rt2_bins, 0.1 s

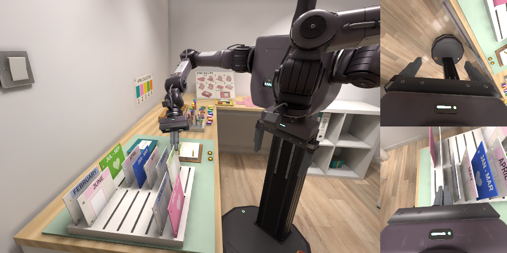R 472 -188 126, 40 59 -70, 69 -70 -19, 1. L 398 161 222, -15 -10 -98, -1 -99 10, 110. Base. Camera 839 348 465, -59 -72 -36, -78 63 3

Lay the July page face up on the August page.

0 130 126 146 128 128 128 254 128 128 128 128 128 128 0 128 128 128
